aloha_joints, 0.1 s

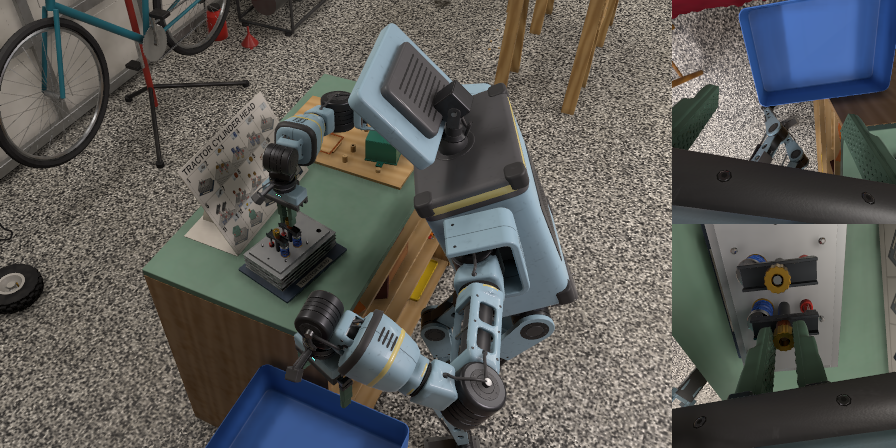R joints 111 16 -78 88 86 -101 11, 512 -42 161, 0 0 -100, 86 -51 0, 17. L joints 96 87 -46 107 97 -115 65, 374 512 257, 0 0 -100, 70 -72 0, 110. Torso joints 425. Base. Camera 277 1221 1399, 6 -71 -70, -100 -5 -4
[1.667, 1.512, -0.798, 1.860, 1.685, -1.999, 1.138, 1.00, 1.938, 0.287, -1.367, 1.539, 1.505, -1.755, 0.200, 0.16, 0.425, 0.000, 0.000, 0.000]

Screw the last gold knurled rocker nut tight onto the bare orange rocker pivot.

[1.667, 1.513, -0.799, 1.860, 1.685, -1.997, 1.137, 1.00, 1.937, 0.286, -1.364, 1.538, 1.505, -1.758, 0.656, 0.08, 0.426, 0.000, 0.000, 0.000]
